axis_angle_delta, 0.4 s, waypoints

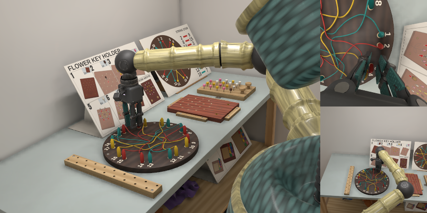R 807 -471 50, -1 0 -100, 96 -27 -1, 23. Camera -7 452 618, 55 -74 -39, -82 -57 -6

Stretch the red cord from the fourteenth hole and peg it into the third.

position: -0.6 1.6 8.7; rotation: -0.29 -0.95 0.07 0.1
